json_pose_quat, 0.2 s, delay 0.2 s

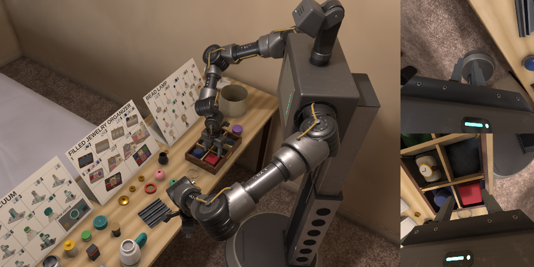R 382 -165 84, 0 0 -100, -87 50 0, 65. L 457 303 132, 0 0 -100, 8 -100 0, 20. Base. Camera 378 1030 1410, 4 -70 -71, -100 -6 1
{"right": {"position": [0.382, -0.165, 0.084], "rotation": [0.001, -0.499, 0.867, 0.001], "gripper": 0.065}, "left": {"position": [0.457, 0.303, 0.132], "rotation": [0.001, 0.999, 0.038, -0.001], "gripper": 0.020}, "base": [0.000, 0.000, 0.000]}

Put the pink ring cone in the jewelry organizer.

{"right": {"position": [0.385, -0.256, 0.099], "rotation": [0.002, -0.499, 0.867, 0.000], "gripper": 0.054}, "left": {"rotation": [0.001, 0.999, 0.038, 0.000]}}
